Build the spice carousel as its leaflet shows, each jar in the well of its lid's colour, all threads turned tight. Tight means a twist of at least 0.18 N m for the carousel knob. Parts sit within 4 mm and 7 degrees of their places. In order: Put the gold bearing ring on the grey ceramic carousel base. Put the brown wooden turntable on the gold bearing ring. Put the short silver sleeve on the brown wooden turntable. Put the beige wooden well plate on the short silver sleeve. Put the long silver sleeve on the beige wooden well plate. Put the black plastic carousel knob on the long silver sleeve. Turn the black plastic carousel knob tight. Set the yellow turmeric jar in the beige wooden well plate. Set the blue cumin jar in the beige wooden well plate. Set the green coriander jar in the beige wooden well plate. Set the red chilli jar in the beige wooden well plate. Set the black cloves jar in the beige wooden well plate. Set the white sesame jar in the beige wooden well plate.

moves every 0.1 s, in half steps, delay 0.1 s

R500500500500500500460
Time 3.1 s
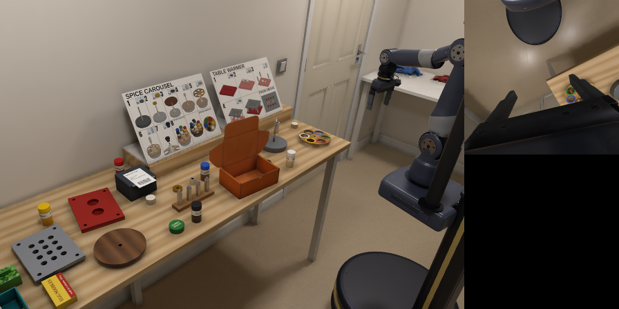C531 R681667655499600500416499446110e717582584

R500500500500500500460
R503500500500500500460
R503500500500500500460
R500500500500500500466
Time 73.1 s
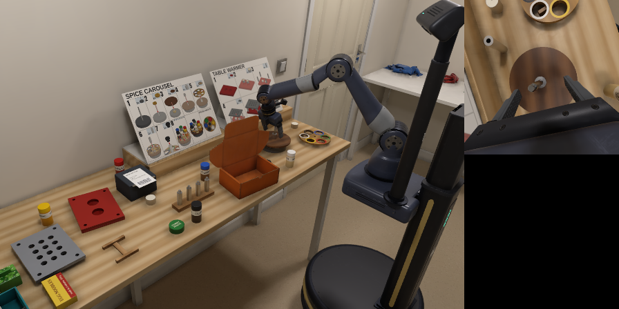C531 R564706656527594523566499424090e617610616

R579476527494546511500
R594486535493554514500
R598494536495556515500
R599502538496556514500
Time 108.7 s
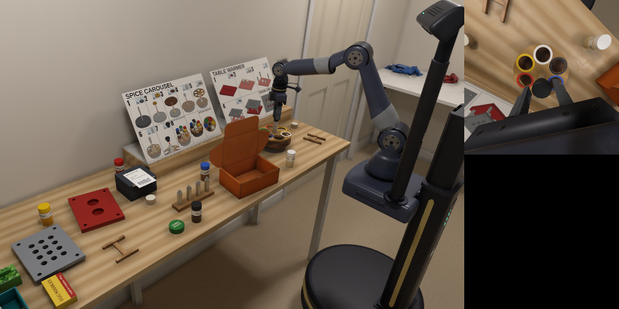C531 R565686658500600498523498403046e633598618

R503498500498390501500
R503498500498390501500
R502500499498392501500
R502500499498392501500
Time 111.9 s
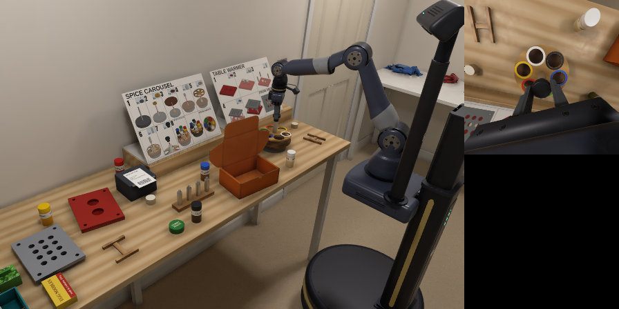C531 R565686658501600498464499407036e633599618

R503500500502608499500
R503500500503608497500
R503500500503610497500
R503500500503610495500
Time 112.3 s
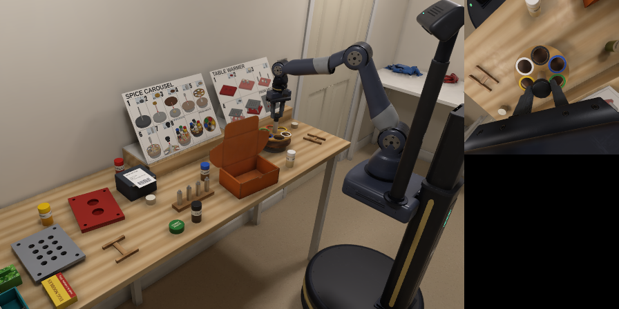C531 R565686658500600497407499463036e633599619

R503500500503610495500
R503500500503610495500
R503500500502608496500
R503500500502606496500
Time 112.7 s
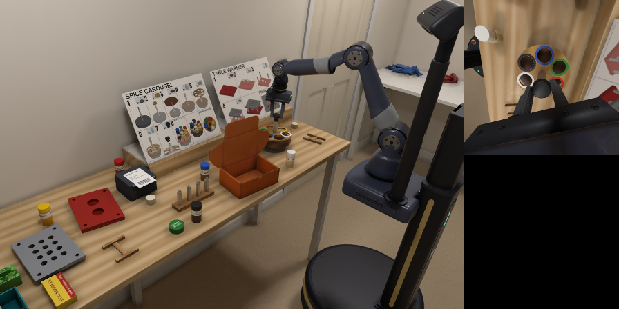C531 R565686658500600498406501535036e633599619

R503500500500608497500
R502500499500608497500
R502500499500608497500
R502500499500610497500
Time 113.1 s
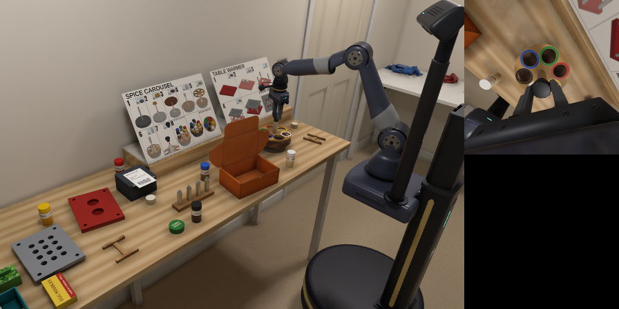C531 R565686658500600499462501592036e633599618

R503500500502602499500
R503500500500562500500
R503500500500522500500
hold
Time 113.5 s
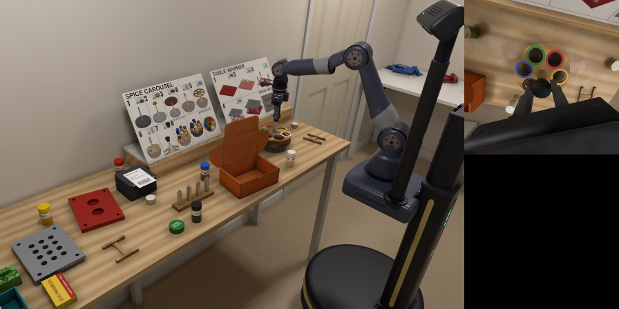C531 R565686658500600498530502595036e633599619

hold
R503500500500500500510
hold
hold
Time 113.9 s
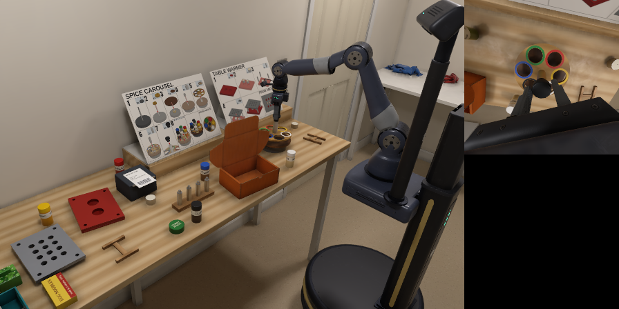C531 R565686658501600498531502595045e633599619

hold
R502498499500492500500
R502498499500454500500
R503498500498412501500
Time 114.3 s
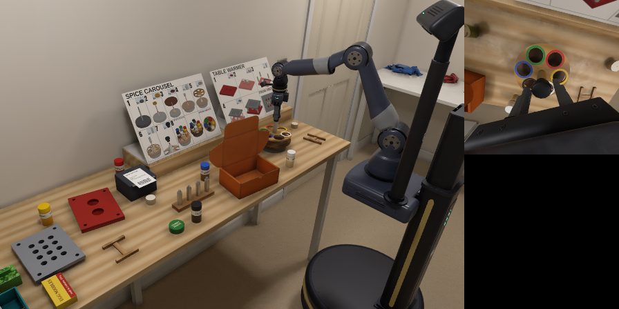C531 R565686658501600498528502596046e633599619

R503498500498394501500
R503498500500394503500
R502498499498394504500
R502498499498392501500
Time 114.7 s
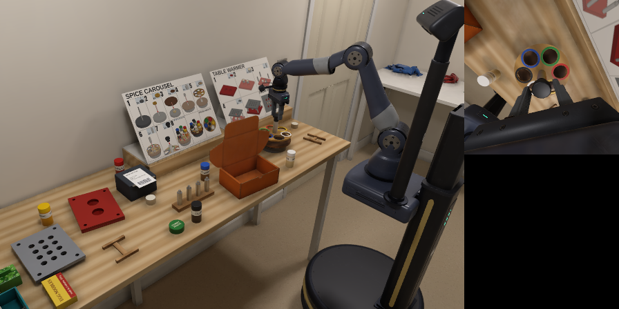C531 R565686658501600499456502590046e633599618

R503498500498390501500
R503498500498390501500
R503498500498390501500
R502498499498392501500
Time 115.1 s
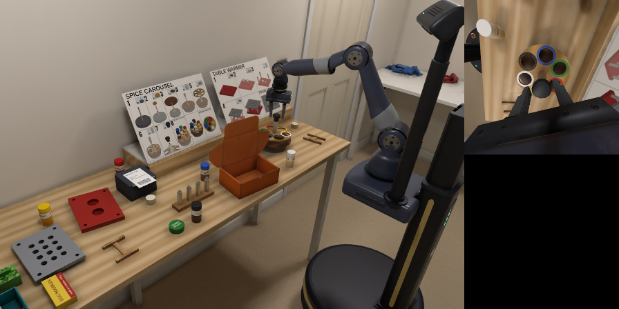C531 R565686658501600498402501518046e633599618

R502500499498392501500
R503500500498392501500
R503498500498390501500
R503498500498392501500
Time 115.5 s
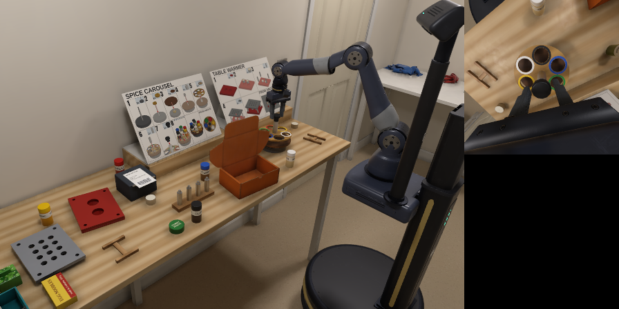C531 R565686658501600498415500448046e633599618

R503498500498394501500
R503498500498392501500
R503498500498392501500
R502500499497392503500
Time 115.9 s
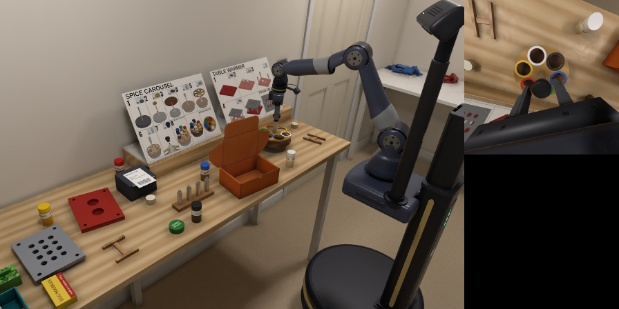C531 R565686658501600498491498400046e633599619

R502500499497392503500
R503498500500390503500
R503498500500392503500
R503498500498392501500
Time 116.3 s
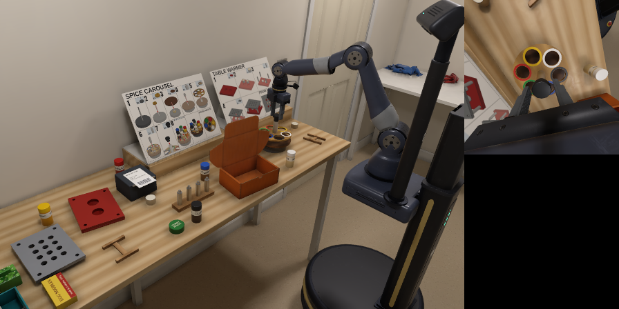C531 R565686658500600498559498419046e633599619

R503498500498392501500
R503498500500392503500
R503498500500392503500
R502498499498392501500
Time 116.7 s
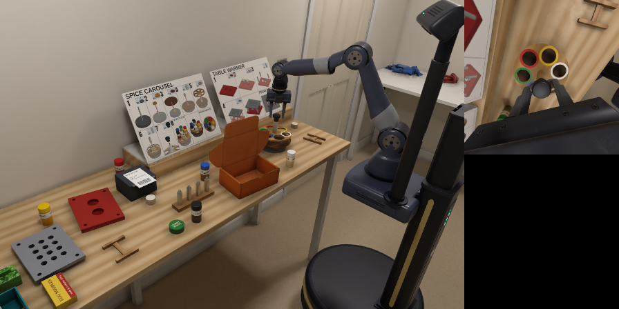C531 R565686658500600498600500500046e633599619

R502500499498392501500
R503500500498400501500
R503498500498436501500
hold
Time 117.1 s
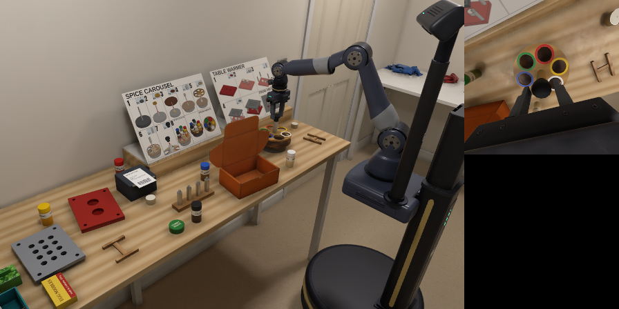C531 R565686658501600498572500569046e633599619

hold
R503498500501500502500
hold
hold
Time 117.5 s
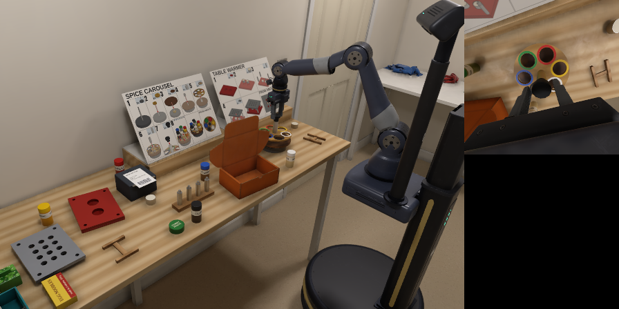C531 R565686658501600498570501572046e633599619

R502500499500500500479
hold
R503498500
hold
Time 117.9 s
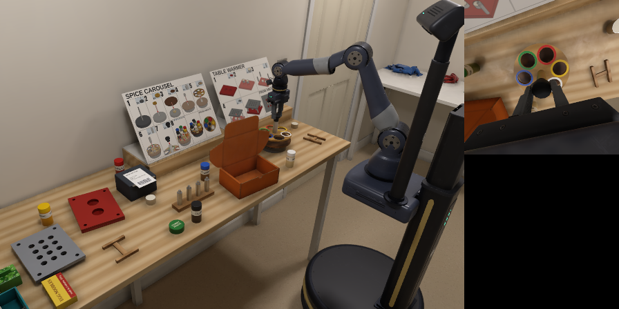C531 R565686658501600498570501572036e633599618

R503498500500508500500
R503498500500546500500
R503498500502588499500
R503498500502606499500
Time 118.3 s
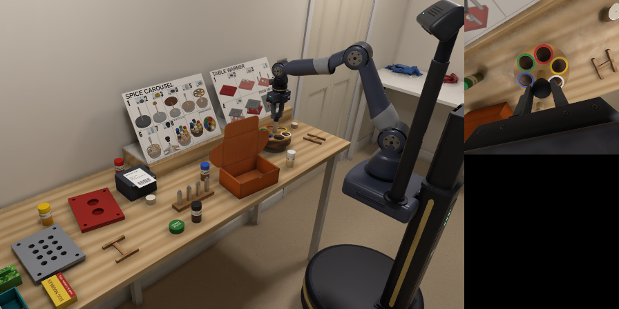C531 R565686658500600498585501553036e633599619

R503498500502608499500
R503498500500608497500
R503498500500608497500
R503498500502610496500
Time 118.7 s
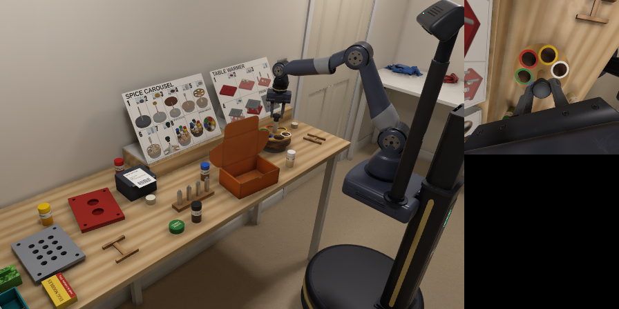C531 R565686658499600498596500473036e634598618

R503498500500608494500
R503498500499610496500
R503498500500608497500
R503498500499610498500
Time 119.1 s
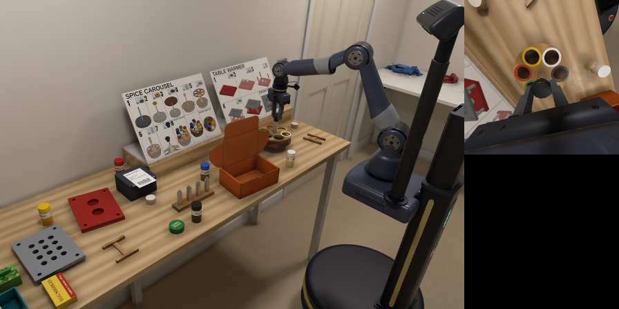C531 R565686658499600499554500416036e633598618

R503498500499610498500
R503498500499610498500
R503498500499610498500
R503498500500610497500
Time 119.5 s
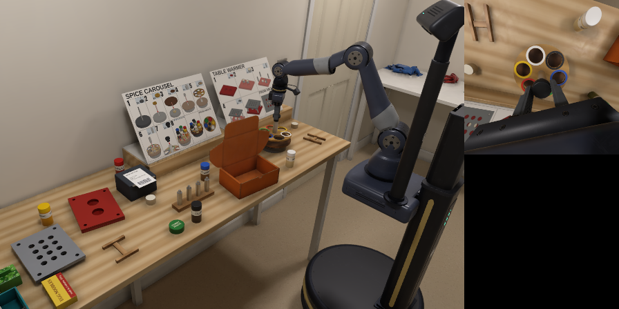C531 R565687658500600499465499406036e633599618

R503498500502610499500
R503498500502610499500
R503498500503608497500
R503498500503608497500
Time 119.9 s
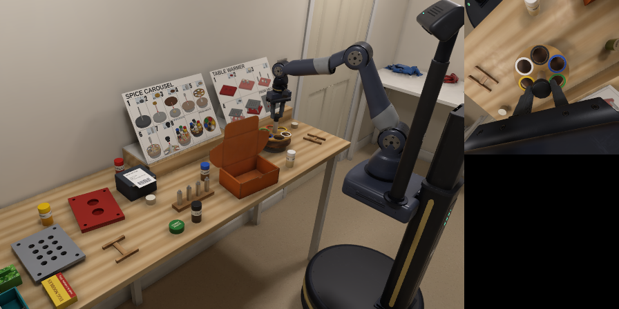C531 R565687658500600498407499464036e633599619

R503498500502608496500
R503498500502610496500
R503498500502608496500
R503498500499610496500
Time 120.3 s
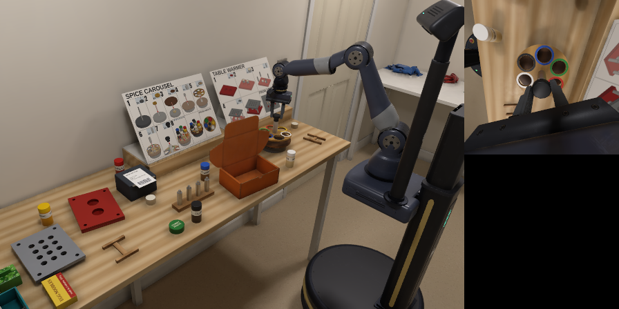C531 R565687658499600499406500534036e634598618

R502498499499608496500
R502498499499608496500
R502498499499608498500
R502498499499608498500
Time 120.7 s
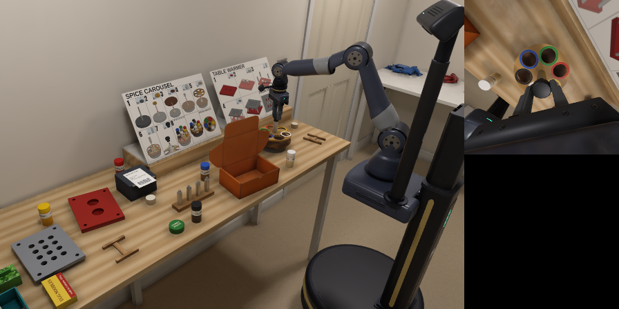C531 R565687658501600499463501593036e633599618

R502498499499600498500
R503498500500562500500
R503498500500522500500
hold
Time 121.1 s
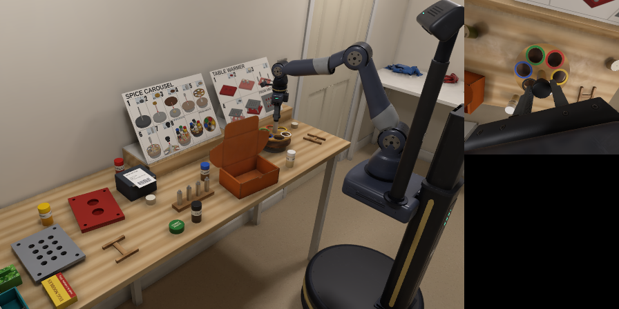C531 R565687658501600499529501596036e633599619

hold
R503498500500500500510
hold
hold
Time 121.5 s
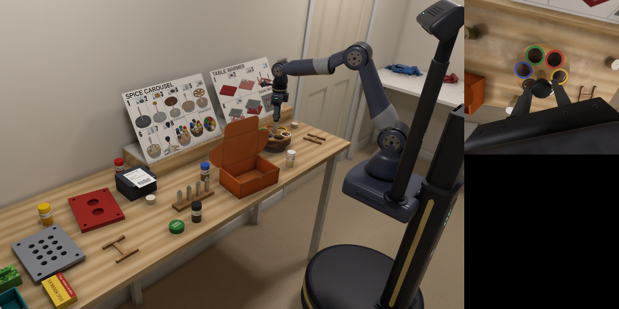C531 R565687658501600499530501595046e633599619

hold
R502500499498476501500
R502500499498432501500
R503498500498402501500
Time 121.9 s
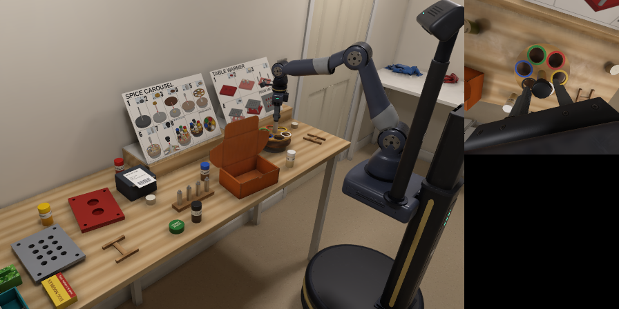C531 R565687658501600498523502597046e633599619

R503498500498392501500
R503498500498390501500
R502498499498392501500
R502498499497392503500
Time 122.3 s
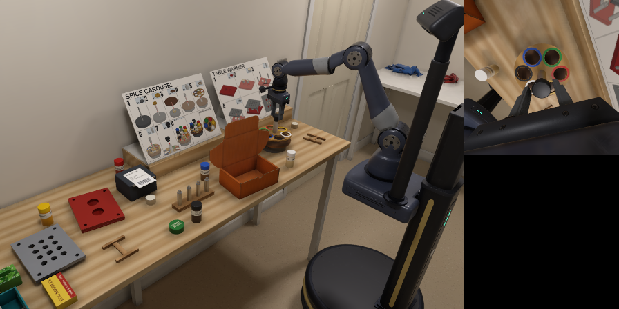C531 R565687658501600498447502585046e633599619

R503498500497392503500
R503498500498392501500
R503498500498392501500
R503500500498390501500
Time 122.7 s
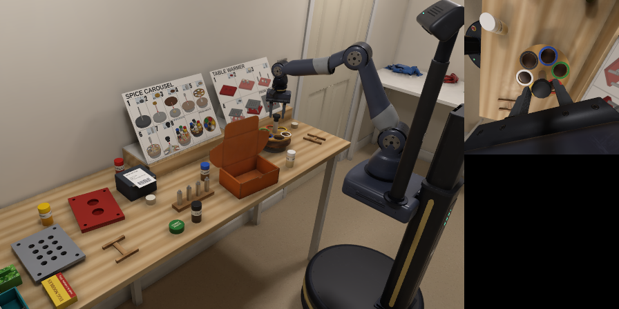C531 R565687658501600498400501508046e633599619

R503500500498392501500
R502498499498392501500
R502498499498392501500
R503498500498392501500
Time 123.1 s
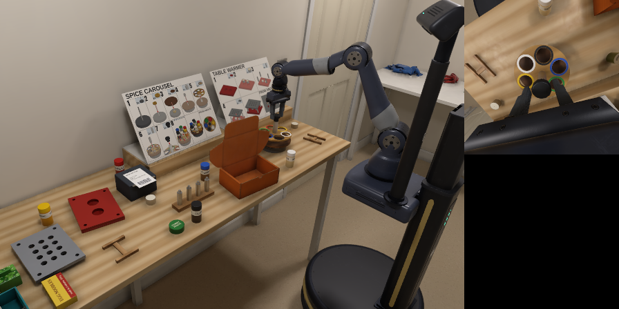C531 R565687658501600499427500432046e633599619

R503498500498392501500
R503498500498390501500
R503498500498390501500
R503498500498392501500
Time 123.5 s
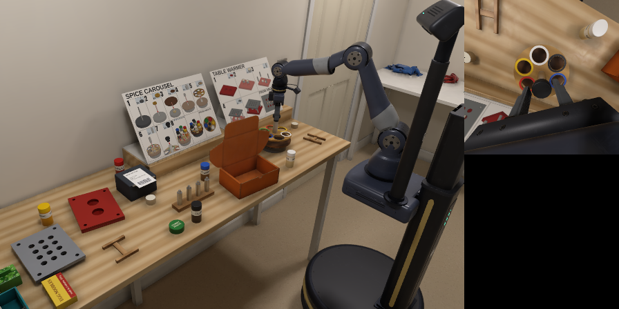C531 R565687658501600499502499400046e633599618

R503500500498394501500
R502500499498392501500
R502498499498390501500
R503498500498392501500
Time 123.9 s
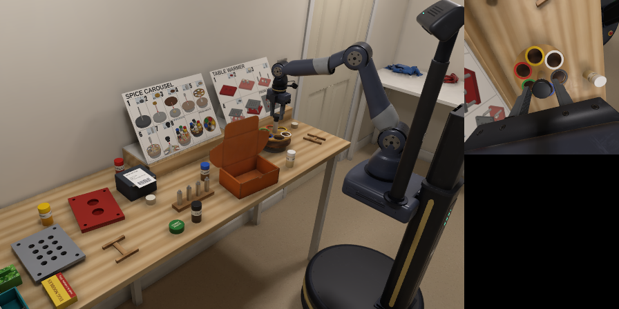C531 R565687658501600499575499434046e633599618

R503498500498392501500
R503498500498392501500
R502498499498394501500
R503498500498394501500
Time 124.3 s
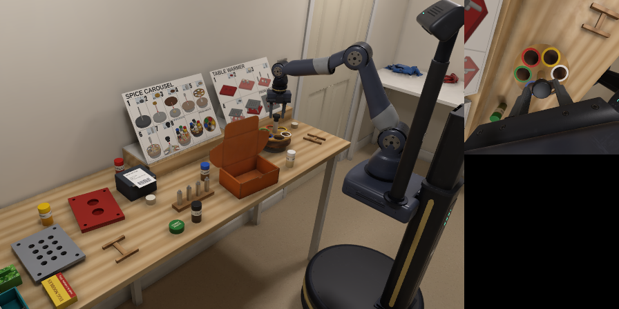C531 R565687658501600499599499511046e633599618

R503498500498392501500
R503498500498418501500
R502500499498458501500
hold
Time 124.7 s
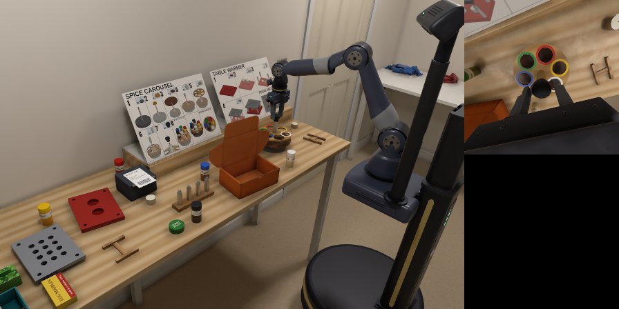C531 R565687658501600499573500568046e633599618

R503498500
hold
hold
R503498500500500500479
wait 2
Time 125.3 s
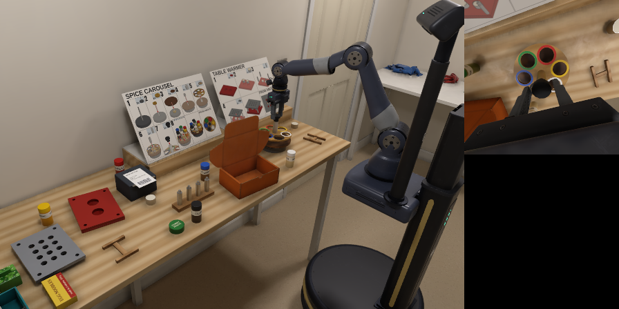C531 R565687658501600498570501572042e633599619

hold
R503500500500508500500
R503500500502546499500
R503500500502588499500
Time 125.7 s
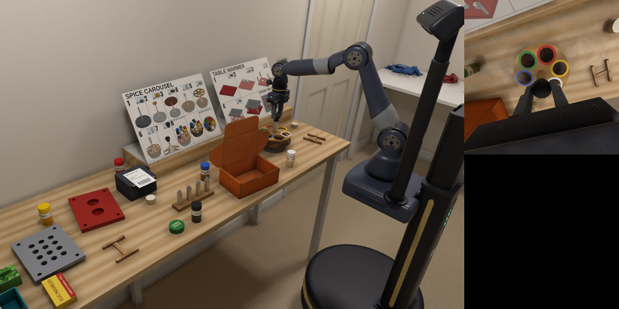C531 R565686658501600498571501570036e633599619

R503500500502606499500
R503500500502608496500
R503500500502608496500
R503500500502608496500
